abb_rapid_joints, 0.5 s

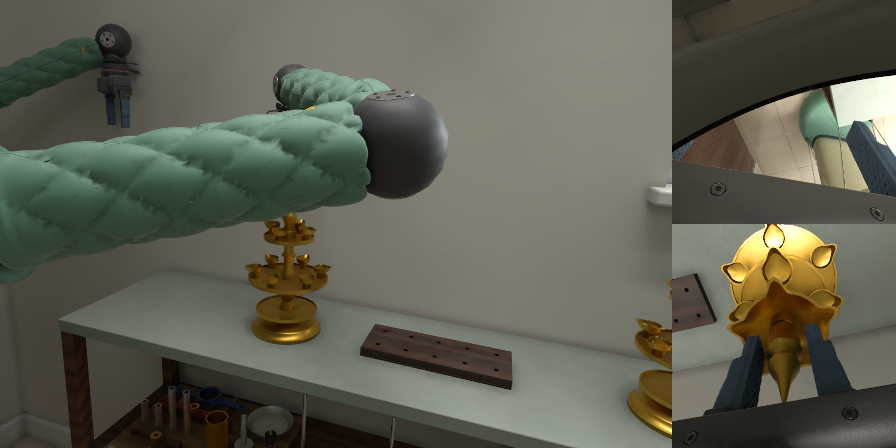R joints 103 34 -87 104 -77 98 -138, 732 -58 331, 0 0 -100, -49 87 0, 35. L joints 126 80 -95 115 -71 114 -142, 562 521 431, 0 0 -100, 0 -100 0, 110. Torso joints 608. Base. Camera 150 -852 500, 65 72 -24, 75 -66 6
T_ROB_R: MoveAbsJ [103.4,34.1,-86.6,103.7,-76.7,97.7,-138.3], vmax, fine, tool0;
T_ROB_R: g_MoveTo 34.9;
T_ROB_L: MoveAbsJ [125.5,80.3,-95.2,114.9,-71.3,114.1,-141.7], vmax, fine, tool0;
T_ROB_L: g_MoveTo 110.0;
Set_torso [608.1];
Set_base [0.0,0.0,0.0];

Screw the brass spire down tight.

T_ROB_R: MoveAbsJ [103.2,34.3,-86.4,103.8,-76.9,97.6,-147.7], vmax, fine, tool0;
T_ROB_R: g_MoveTo 0.0;
T_ROB_L: MoveAbsJ [125.5,80.3,-95.2,114.9,-71.4,114.0,-141.7], vmax, fine, tool0;
Set_torso [609.2];
Set_base [0.0,0.1,0.0];
